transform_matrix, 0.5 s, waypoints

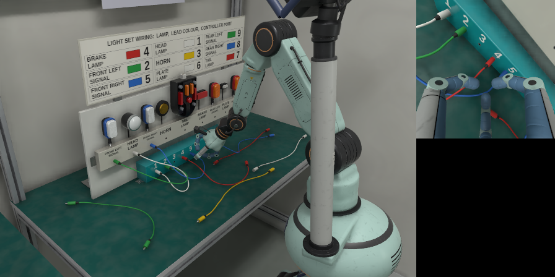R 511 -51 69, 62 13 -77, 25 -97 4, 25, tips 0 -21 132, 18 10 133, -17 11 133. Base. Camera -292 937 774, 54 -71 -44, -79 -62 2
matrix: 0.744 0.248 0.620 0.511 0.216 -0.968 0.128 -0.051 0.632 0.038 -0.774 0.069; gripper: 0.025; thumb: 0.000 -0.021 0.132; index: 0.018 0.010 0.133; middle: -0.017 0.011 0.133
base: 0.000 0.000 0.000

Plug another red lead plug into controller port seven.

matrix: 0.882 0.181 0.435 0.482 -0.082 -0.850 0.520 -0.130 0.464 -0.494 -0.736 0.077; gripper: 0.026; thumb: 0.000 -0.021 0.133; middle: -0.018 0.011 0.133
